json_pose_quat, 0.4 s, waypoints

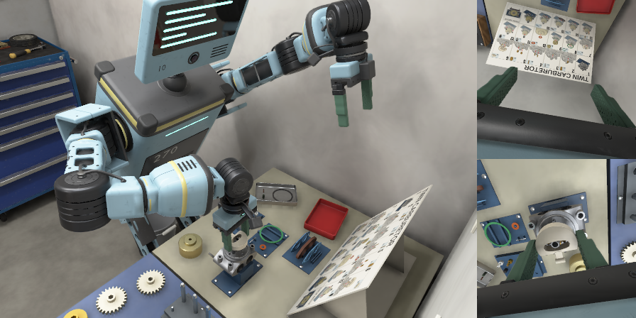R 486 -120 143, 2 7 -100, 0 -100 -7, 56. L 622 125 473, 32 0 -95, 0 100 0, 110. Base. Camera 894 -598 833, -54 62 -57, 74 67 3
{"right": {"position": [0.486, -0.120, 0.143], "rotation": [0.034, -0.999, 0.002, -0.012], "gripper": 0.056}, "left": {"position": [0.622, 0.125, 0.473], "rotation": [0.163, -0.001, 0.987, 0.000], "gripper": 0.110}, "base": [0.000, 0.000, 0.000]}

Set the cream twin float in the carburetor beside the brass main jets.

{"right": {"position": [0.487, -0.116, 0.139], "rotation": [-0.005, -1.000, 0.001, -0.014], "gripper": 0.050}}
